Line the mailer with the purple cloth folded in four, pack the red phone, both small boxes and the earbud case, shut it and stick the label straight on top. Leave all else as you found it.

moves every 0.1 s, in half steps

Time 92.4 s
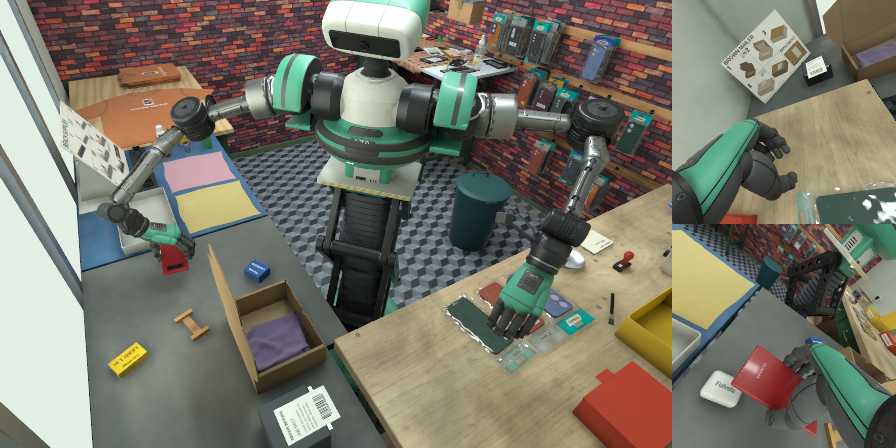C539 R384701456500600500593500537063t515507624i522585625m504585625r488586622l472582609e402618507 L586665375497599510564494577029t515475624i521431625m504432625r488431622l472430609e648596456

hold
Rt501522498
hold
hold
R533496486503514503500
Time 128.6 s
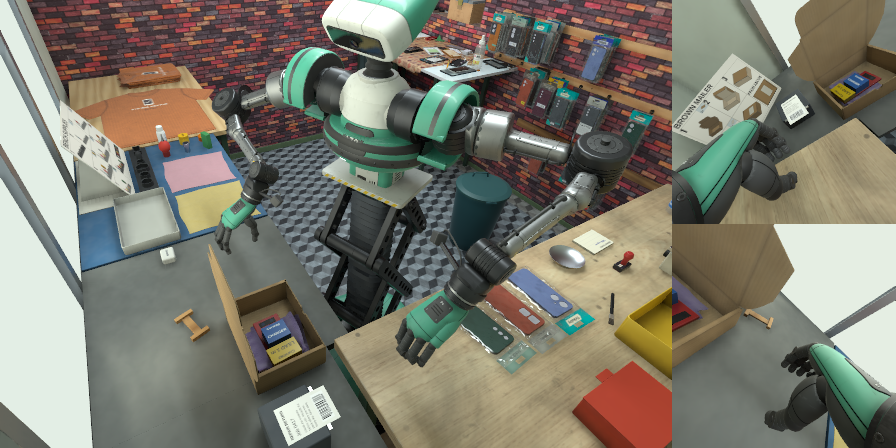C539 R433691460500600500417500444069t515505624i521589625m504589626r488589621l473588609e419627549 L538665360501599510588494547029t515475624i521431625m504432625r488431622l472430609e628596414

B501504443
B501503456
B500501471
B500500486
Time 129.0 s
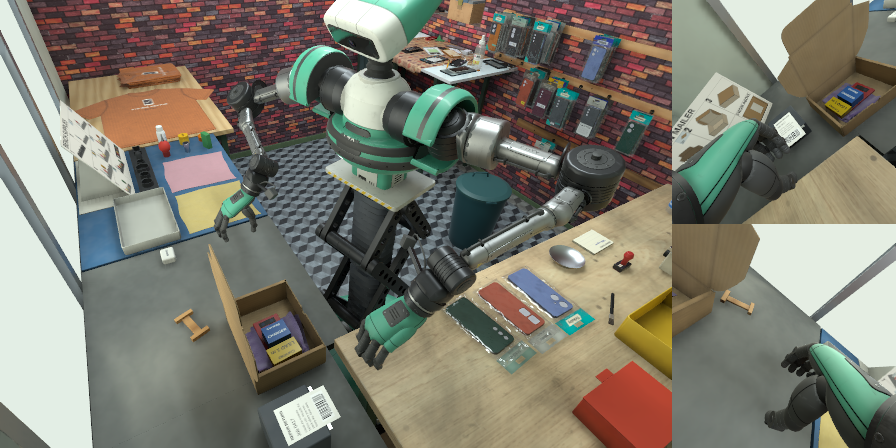C539 R431691470500600500411500454069t515505624i521589625m504589626r488589621l473588609e428627563 L522665359502599510593494537029t515475624i521431625m504432625r488431622l472430609e617596400

hold
hold
hold
hold
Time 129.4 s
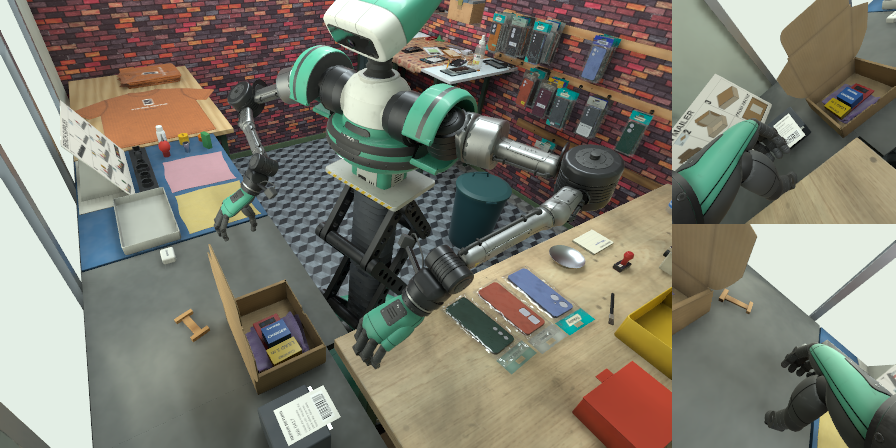C539 R430691470500600500411500454069t515505624i521589625m504589626r488589621l473588609e428627563 L522665359502599510593494537029t515475624i521431625m504432625r488431622l472430609e616596400

R461504491504502498500i500499500r500498500l499501500
R423510482508504496500t500505500i500497500m500499500
R405514480508504496500t500502500i500498500m500498500r500498500
R406518481504504498500t500503500m500499500
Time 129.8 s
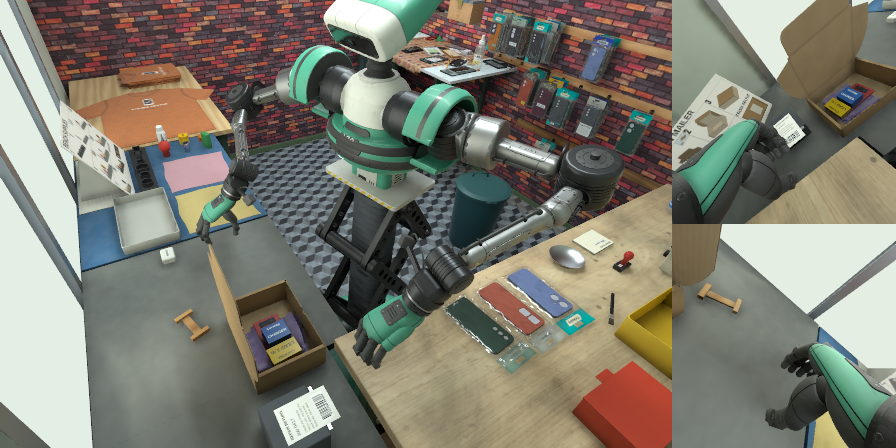C539 R415693467503600505410505456065t515508624i521587625m504588626r488587621l472589609e427627561 L522665359502599510593495537029t515475624i521431625m504432625r488431622l472430609e616596400

R405518485503502500500t500507500i500496500m500497500
R406518491503502500500t500499500i500499500m500499500
R405512495t500498500
R405506501i500502500
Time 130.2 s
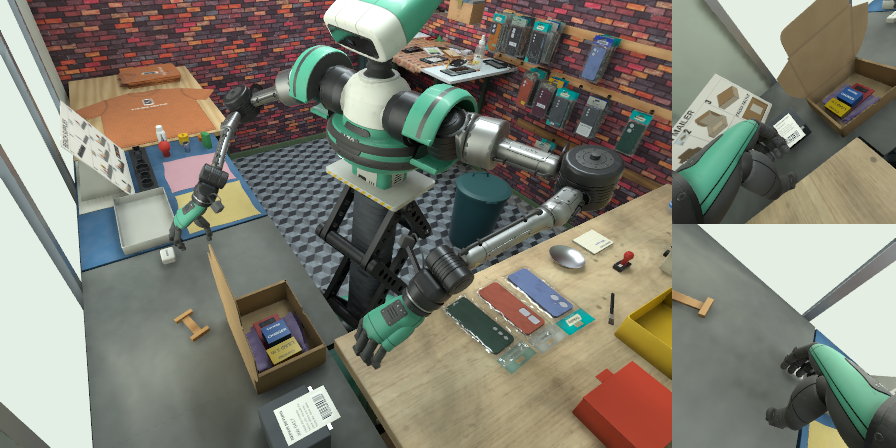C539 R395697466503600507410506457063t515508625i521585625m504587626r488587621l472589609e426628557 L522665359502599510593495537029t515475624i521431625m504432625r488431622l472430609e616596400

R404500508499500502500
R404498511496498502500e493486496
R407506511490496505500e494488498
R415512507489494507500
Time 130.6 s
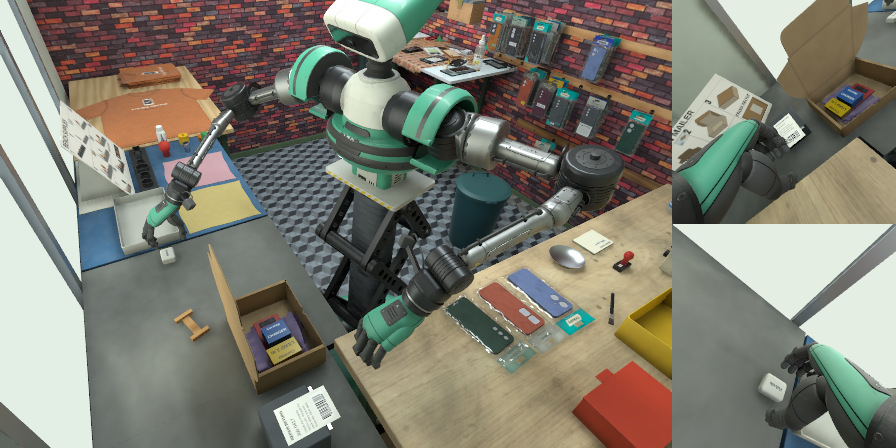C539 R375698468502600503411503455064t515507625i521586625m504587626r488587621l472589609e424626556 L522665359502599510593495537029t515475624i521431625m504432625r488431622l472430609e616596400

R448512503490496505500
R482504500
hold
hold
